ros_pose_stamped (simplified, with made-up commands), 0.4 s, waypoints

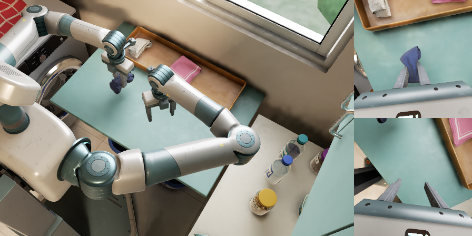R 456 -197 989, 0 0 -100, 77 -64 0, 81. L 519 48 939, 0 0 -100, -4 -100 0, 27. Base. Camera -98 -544 2205, 42 21 -88, 53 -85 5
right_pose: {position: {x: 0.4563, y: -0.1969, z: 0.9894}, orientation: {x: 0.905, y: 0.424, z: 0.001, w: 0.001}}
right_gripper: {position: 0.0808}
left_pose: {position: {x: 0.5191, y: 0.0483, z: 0.9393}, orientation: {x: -1.000, y: 0.018, z: 0.001, w: 0.000}}
left_gripper: {position: 0.0267}
base: {forward: 0.0000, left: 0.0000, turn_left: 0.000}

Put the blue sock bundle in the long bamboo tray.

right_pose: {position: {x: 0.4563, y: -0.1967, z: 0.9895}, orientation: {x: 0.905, y: 0.425, z: 0.001, w: 0.001}}
left_pose: {position: {x: 0.6655, y: 0.0268, z: 0.9502}, orientation: {x: -1.000, y: 0.001, z: -0.029, w: -0.003}}
left_gripper: {position: 0.0265}
base: {forward: 0.0001, left: -0.0001, turn_left: 0.000}
